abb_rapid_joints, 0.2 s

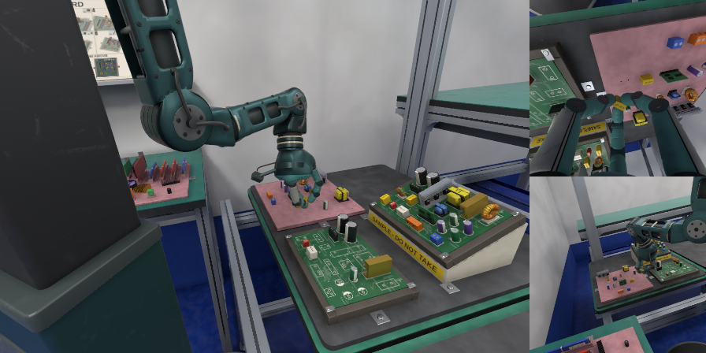R joints 23 -2 97 -17 -112 -25, 344 -149 15, 30 -15 -94, 95 4 30, 11, tips 0 -13 152, 13 7 152, -12 7 152. Torso joints 828. Base. Camera -208 -304 334, 83 40 -40, 41 -91 -6
MoveAbsJ [23.0,-2.4,97.1,-17.5,-111.7,-25.0], vmax, fine, tool0;
g_MoveTo 10.5;
Set_thumb [0.0,-12.9,151.7];
Set_index [12.6,7.3,151.8];
Set_middle [-11.5,6.7,151.8];
Set_torso [828.1];
Set_base [0.0,0.0,0.0];

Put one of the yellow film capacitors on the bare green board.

MoveAbsJ [31.3,-4.5,99.8,-3.7,-111.9,-7.5], vmax, fine, tool0;
g_MoveTo 0.0;
Set_thumb [0.0,-6.5,148.7];
Set_index [2.6,0.3,146.8];
Set_middle [-1.5,0.7,146.8];
Set_base [0.3,0.0,0.0];
